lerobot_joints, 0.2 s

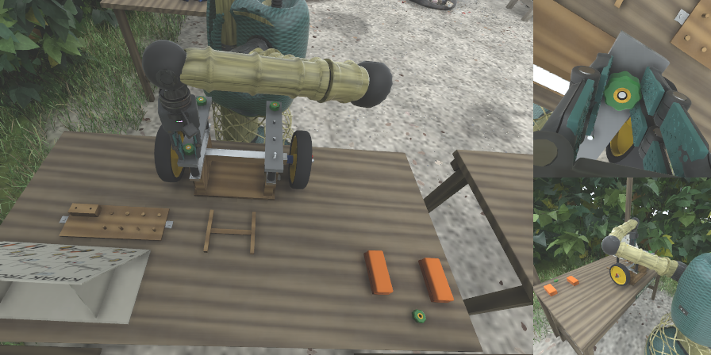R joints 110 8 -116 119 62 -99 88, 238 -691 256, 0 0 -100, -67 -74 1, 30. Torso joints 442. Base. Camera 629 -961 768, -28 51 -82, 82 57 8
{"j1.pos": 109.8, "j2.pos": 8.3, "j3.pos": -115.6, "j4.pos": 119.1, "j5.pos": 61.6, "j6.pos": -98.5, "j7.pos": 88.0, "grip.pos": 27, "t1.pos": 441.6, "forward.pos": 0.0, "left.pos": 0.0, "turn_left.pos": 0.0}

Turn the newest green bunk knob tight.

{"j1.pos": 109.8, "j2.pos": 8.3, "j3.pos": -115.5, "j4.pos": 119.1, "j5.pos": 61.6, "j6.pos": -98.5, "j7.pos": 88.0, "grip.pos": 42, "t1.pos": 441.5, "forward.pos": 0.0, "left.pos": 0.0, "turn_left.pos": 0.0}
